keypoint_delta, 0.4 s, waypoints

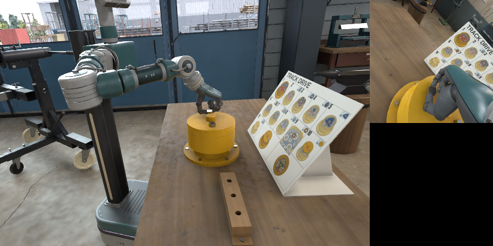R 77 320 801, -1 100 0, 95 1 32, 8, tips 19 30 107, 18 63 108, 6 43 69, -9 40 61, -21 40 56. Base. Camera 453, -2 40 92, 100 6 0

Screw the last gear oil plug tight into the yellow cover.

R499503499508499519491499483t501527483i506474481m500500495r499500497l500501497 B500500500
